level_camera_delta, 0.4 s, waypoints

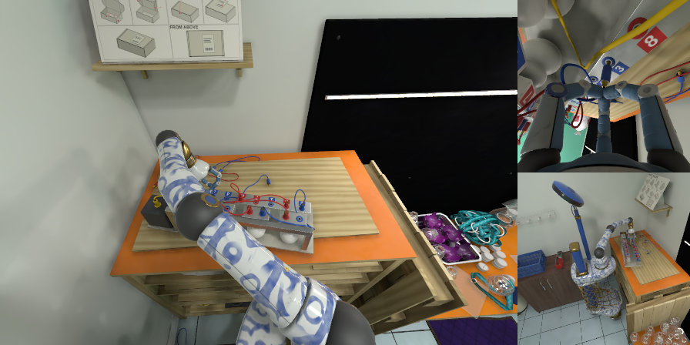R -176 622 522, 41 91 2, 11 -8 99, 0, tips 0 -9 132, 6 4 132, -6 4 132. Base. Head -3 46. Camera 1597, 0 72 70, 100 0 0

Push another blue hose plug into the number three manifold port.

R490502498500500505501t500506496i492494493m508495494 E500500
